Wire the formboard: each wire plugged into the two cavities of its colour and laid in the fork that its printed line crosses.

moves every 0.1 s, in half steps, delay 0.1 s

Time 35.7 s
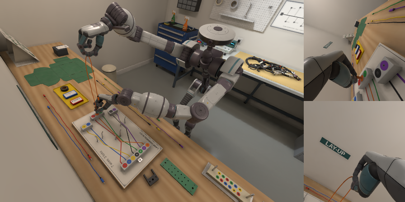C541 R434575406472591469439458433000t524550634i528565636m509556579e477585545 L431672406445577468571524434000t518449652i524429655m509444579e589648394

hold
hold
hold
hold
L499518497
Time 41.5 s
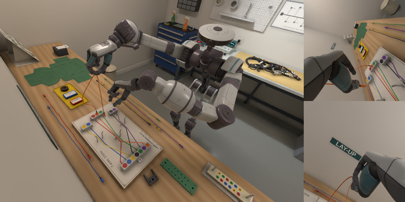C541 R446588388472591469439458433000t524550634i528565636m509556579e478587533 L461636391450577460573513432010t522463653i523421654m509446593e610631374

L461552454e482514513
L468532462
L479512475
L486504484
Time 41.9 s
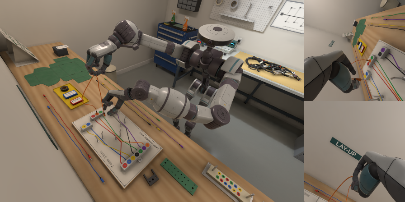C541 R446589388472591469439458433000t524550634i528565636m509556579e478587533 L454646383450577461573512432010t522463653i523421654m509446593e606633377

L491498491
L492500494
L494500494t499496500i500503500
hold
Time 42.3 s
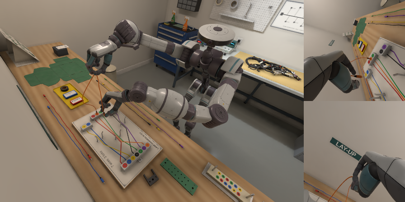C541 R446588388472591469439458433000t524550634i528565636m509556579e478587533 L452646381450577461573512432010t522463653i523421654m509446593e605633378

Lt500496500i501504500
Lt500496500i500504500
L501500498
L499500497t500497500i500504500
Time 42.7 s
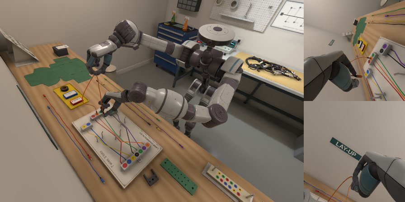C541 R446588388472591469439458433000t524550634i528565636m509556579e478587533 L452646381450577460573512432002t521458653i524425655m509446593e605632378

Lt500496500i500504500
Li500504500
Lt500496500i501504500
Lt500496500
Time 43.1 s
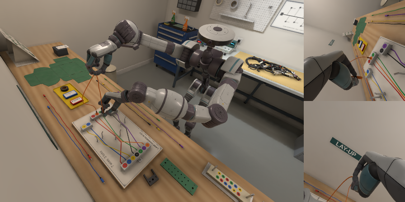C541 R446588388472591469439458433000t524550634i528565636m509556579e478587533 L452646380450577460573512432000t521454653i524429655m509446593e604632378

Lt500497499i500504499
Lt501491497i501509497m500500497
Lt501486495i502514495m500501496
Li502514495
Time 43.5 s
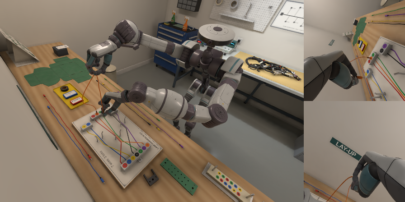C541 R446588388472591469439458433000t524550634i528565636m509556579e478587533 L452646380450577460573512432000t522453653i524431655m509446591e604632378

Lm500500496
Lt502486495m500500496
Li503514495m500500496
Lm500500496
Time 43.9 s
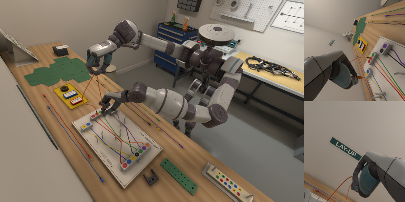C541 R446588388472591469439458433000t524550634i528565636m509556579e478587533 L452646380450577460573512432000t521452653i525431655m509446586e604632378

L502500501t502485495i503515494m500500496
R509504496 L514500496m500500496
R521510491503502499500 L531500489m500500497
R542522481505502496500 L558498476
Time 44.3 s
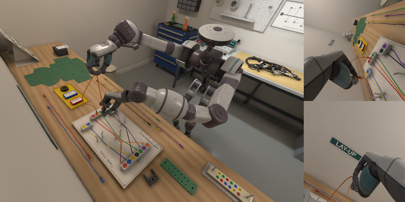C541 R447589388472591469438458433000t524550634i528565636m509556579e478587532 L453646380450577460573512432000t521452653i526432655m509446581e607633377

R561528471508500493500 L586498466501500503500m500499498
R573536464512500490500 L607498457e605516452
R582538460512500490500 L617500456e613514454
R584540461512500490500 L619496455502500501500e619514459
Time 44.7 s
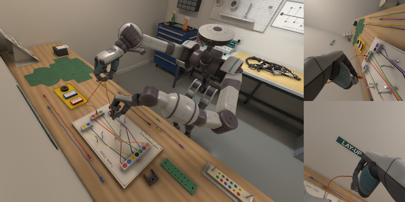C541 R460595382477594475436466431000t524550634i528565636m509556579e480586524 L471645373449576460573513433000t521452653i526432655m509445579e627636367

R582542462512500490500 L621500456504500502500e618516465
R582540462511500488500 L621498456e622512472
R582544462511500488500 L622500454e620508478
R582542462512500490500 L620504453502502501500e619508484
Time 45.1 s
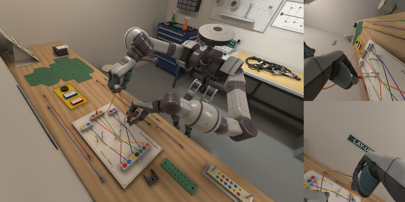C541 R477604374484597482434476429000t524550634i528565636m509556579e483586512 L496645364448576461573515433000t521452653i526432655m509445579e651639361

R579546463512500490500 L614514456e617512492
R561560471509500491500 L588544467502500501500e595524501
R537574481506500494500 L557574478e569532507
R513578493 L524588490e541534508
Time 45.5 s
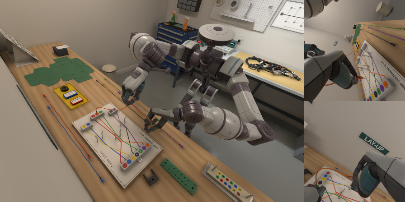C541 R492615368490599489433485428000t524550634i528565636m509556579e486589503 L518650356447575461572516433000t521452653i526432655m509445579e672644361

R501564498 L505574496
R499544502 L497554501
R502526501 L500534500
L502514501
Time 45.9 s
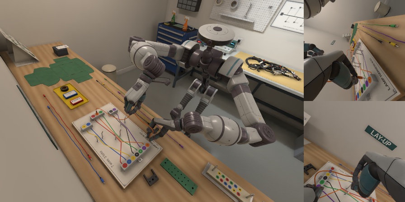C541 R493627367491599490432486428000t524550634i528565636m509556579e485594503 L519664355447575461572516433000t521452653i526432655m509445579e674648362

R500502500 L502506501
hold
hold
hold
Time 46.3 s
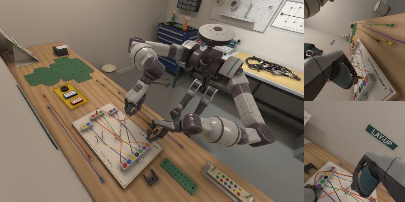C541 R493628367491599490433486427000t524550634i528565636m509556579e485594503 L519665355447575461572516433000t521452653i526432655m509445579e674649362

hold
L504506497
L505510496
L500512496
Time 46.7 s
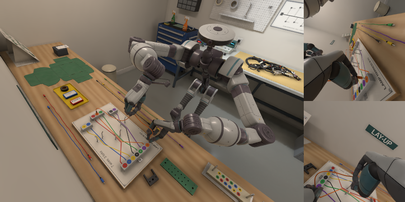C541 R493628367491599490433486427000t524550634i528565636m509556579e485594503 L520666355447575461572516433000t521452653i526432655m509445579e675649362

L495508497
L492506498
L491504500
L491504500
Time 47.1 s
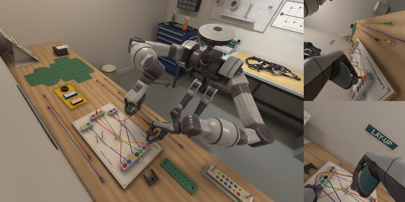C541 R493628367491599490433486427000t524550634i528565636m509556579e485594503 L518668354447576461572516433000t521452653i526432655m509445579e674650362

L492504498
L498504499
L503504499
L507504499
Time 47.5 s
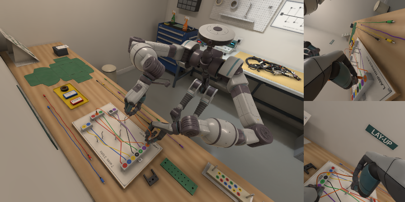C541 R493628367491599490433486427000t524550634i528565636m509556579e485594503 L518669354447576461572516433000t521452653i526432655m509445579e673650363

L507504499
hold
hold
hold
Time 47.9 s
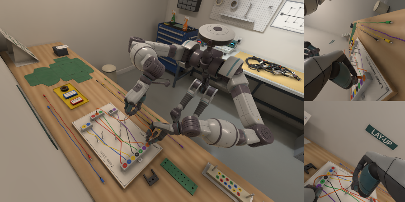C541 R493628367491599490433486427000t524550634i528565636m509556579e485594503 L518669354447575461572516433000t521452653i526432655m509445579e674651363

hold
hold
L501506498502500501500i502516495m500499500
L502510496503500504500t502484495i502516494
L502514496503500504500
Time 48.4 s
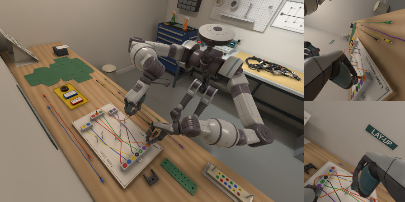C541 R493628367491599490433486427000t524550634i528565636m509556579e485594503 L518670354447575462572517433000t521452653i525431655m509445579e675651363

L502516496504500502500
L500520496504500502500
L500520496504500502500
L502522496504500502500
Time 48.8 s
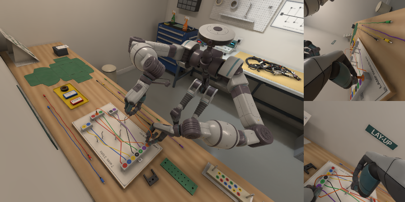C541 R493628367491599489433486428000t524550634i528565636m509556579e485594503 L519671354444575463572521433000t520451653i525431655m509444579e675653364

L502524496504500502500
hold
L500520496
R499502497
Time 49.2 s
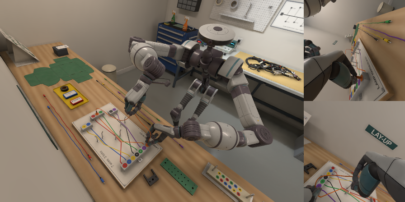C541 R493628367491599489433486428000t524550634i528565636m509556579e485594503 L519672354443574465571523434000t519450652i525430655m509444579e676655364

hold
hold
L502516496
L502520496
hold
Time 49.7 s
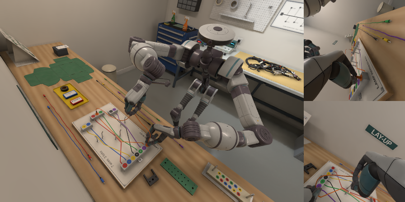C541 R493628367491599489433486428000t524550634i528565636m509556579e485594503 L519673354443574465571523434000t518449652i524429655m509444579e676655364

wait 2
L501514498t505489496i503516494m500500501
L501508498t504499499i501506497m500502504
L503504499t503510501i499495499m500502510
R500502496 L503498499t503514501i499492500m500501511
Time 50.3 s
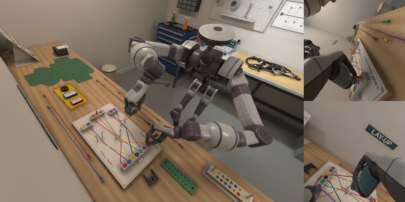C541 R493628367491599490433486427000t524550634i528565636m509556579e485594503 L519673354443574465571523434000t519452652i524428655m509446584e676655364

R501506485501500498500 L503492499t503514501i499492500m500500508
R505516469504500497500 L502484501t500507500i499494500m500499504
R507532440506500497500 L508482506t500502500i500498500m500499502e509486496
R508546413508500493500 L515478515e516482495
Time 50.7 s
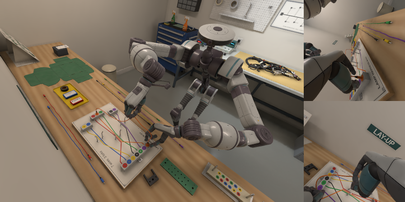C541 R494631361492599492432489427000t524550634i528565636m509556579e488595497 L519670354444575465571523434011t521464653i523420655m509446592e677653364

R509552403509500491500 L529460527i500501500m500500501e530476495
R508554413506500492500 L542438536
R498558453 L553414533
R486566492500500500500 L561404521
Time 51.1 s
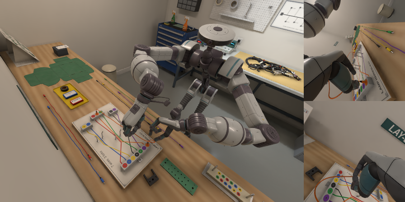C541 R495642344498600498432497427000t524550634i528565636m509556579e497600480 L527659360443574464571523434011t522464653i523420655m509446593e684647363

R475566516 L565402505498502495500
R477570522 L567408493497502489500e540444494
R477568522 L564428486499502486500e534448496
R484568526 L558446490499500486500e526456498
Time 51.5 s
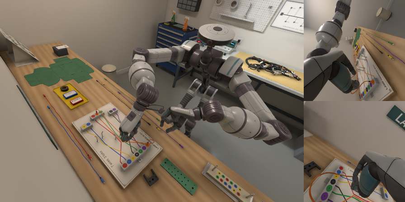C541 R491656348498600497432496427000t524550634i528565636m509556579e493607485 L541640360447577463572517433010t522464653i523420655m509446593e693637362

R495558543 L540466492498500487500
R512552558 L524480497
R518542573 L512492499500500496500
R522534582
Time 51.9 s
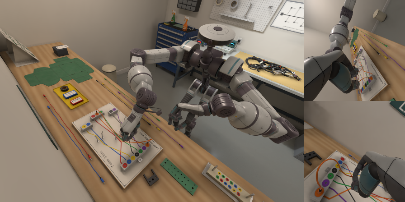C541 R492667359497600497432496427000t524550634i528565636m509556579e487612495 L548635359452579463573513433010t522464653i523420655m509446593e695633362

R516528593
R509526598
R500530584
R497538564
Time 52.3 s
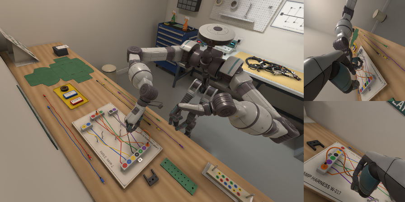C541 R494673378497600496432495427000t524550634i528565636m509556579e479615511 L548635359452579463573513433010t522464653i523420655m509446593e695633362

R498548538
R500552521
R502548510
R499534506i505480485
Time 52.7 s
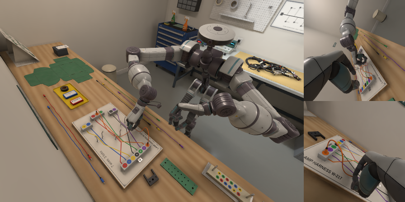C541 R494683384497600497432496427000t524550634i528565636m509556579e478620516 L548635359452579463573512433010t522464653i523420655m509446593e695633362

R499518502t503514491i503488491m500499503 L500500500
Rt501497496i500505497m500500507
Rt500485501i498518500m500498510
Rt500482500i498520500m500499506
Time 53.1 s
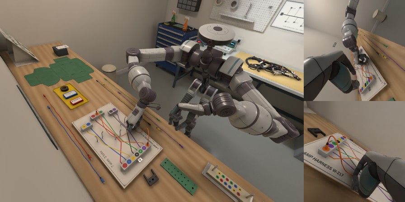C541 R494685384498600497432496427000t525546632i527570633m509555585e478621516 L548635359452579463573512433010t522464653i523420655m509446593e695633362

Ri498515502m500500503
Rt500494499i499505500m500501505
Rt500499500
Ri500499500m500500504
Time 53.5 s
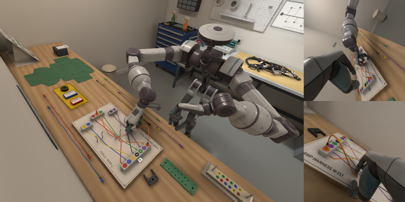C541 R494685384498600497432496427017t524532633i525584635m509555592e478621516 L548635359452579463573512433010t522464653i523420655m509446593e695633362

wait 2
R498500499
R496498498
R497496496
R497492496
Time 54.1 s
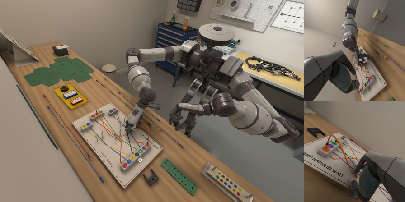C541 R494685384498600497432496427016t524532633i526584635m509554593e478620516 L548635359452579463573512433010t522464653i523420655m509446593e695633362

R499488497
R500482500
R500470500
R499454502
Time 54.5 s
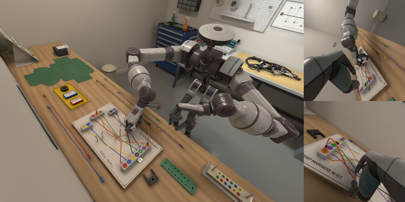C541 R493682383498600497432496427016t524532633i526584635m509554593e478619516 L548635359452579463573512433010t522464653i523420655m509446593e695633362

R497422501e499458502
R495392504t500501500i500498500e500440504
R490384510t500505500i501495500
R484398517
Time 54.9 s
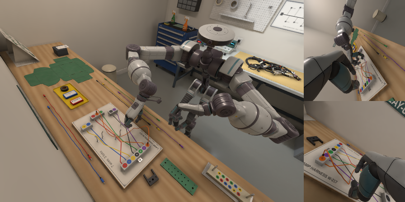C541 R493664384497600497432496427015t524533633i526583635m509554593e478608517 L548635359452579463573512433010t522464653i523420655m509446593e695633361

R483432516i501495500
R485456510t500502500i500497500
R493482505
Rt500502500
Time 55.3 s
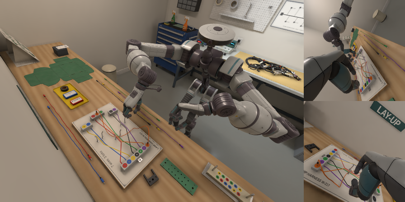C541 R490651387498600497432496427008t524538633i526577635m509554593e477604520 L548635359452579463573512433010t522464653i523420655m509446593e695633362

Rt500499499i500498499
Rt500505497i501493497m500500497
Rt500501500i500500501m499500500
Rt500504499i500498499m500500499
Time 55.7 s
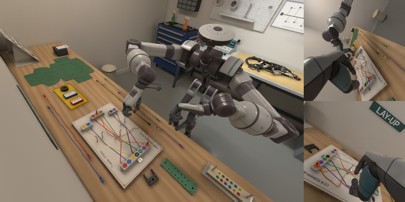C541 R490651387498600497432496427003t524540632i527573633m509554591e477604520 L548635359452579463573512433010t522464653i523420655m509446593e695633362

Rt500499502i499504502m500500502
Rt500499501
Rm500500501
Ri500501500
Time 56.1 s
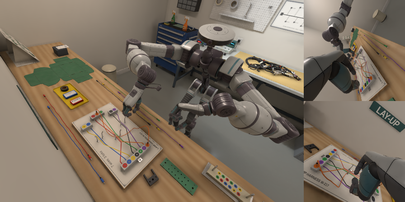C541 R490651387498600497432496427005t524540633i526577636m509554593e477604520 L548635359452579463573512433010t522464653i523420655m509446593e695633362

hold
hold
R500502518t500499500i500501500 L487500500
R499506540 L470500500
R495512577 L442500503
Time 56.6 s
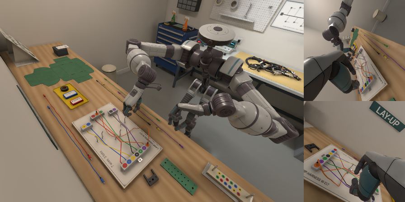C541 R490651390497600497432496427006t524539633i526577635m509554593e476604524 L545635359452579463573513433010t522464653i523420655m509446593e692633361

R494516605 L419500507
R492518630 L413500506
R495520638501502498500e490508633 L425498505e427496493
R497520641 L449498502
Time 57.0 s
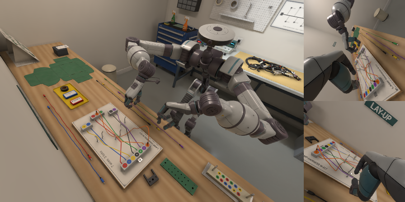C541 R489655415497600497432496427006t524539633i526578635m509554593e473607547 L529636360452580463573512433010t522464653i523420655m509446593e676634359

R497518641 L470498502
R498526640 L487498500
R497540634
R495570615e526526621 L500500500
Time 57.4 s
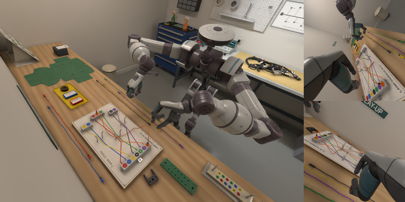C541 R488661443497600496432495427006t524539633i526578635m509554593e476611576 L525635360452580463573513433010t522464653i523420655m509446593e672634359

R495596590503502499500
R497604553
R499596522
R502570505
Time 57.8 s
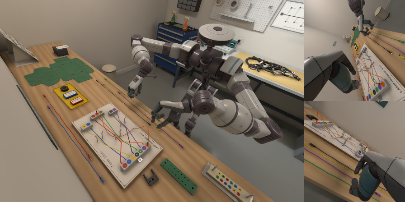C541 R488680456497600497431496428006t524539633i526578635m509554593e479618590 L525635360452579463573513433010t522464653i523420655m509446593e672634359

R502546501
R500520500
hold
hold
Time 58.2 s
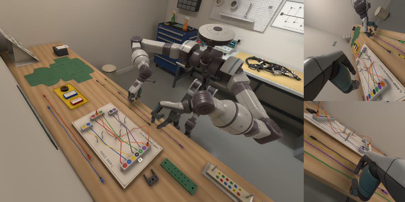C541 R488686456497600498431497428006t524539633i526578635m509554593e479620589 L525635360452579463573513433010t522464653i523420655m509446593e672634359

R500500500
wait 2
R498506499
R496518498
R496526498500498500500
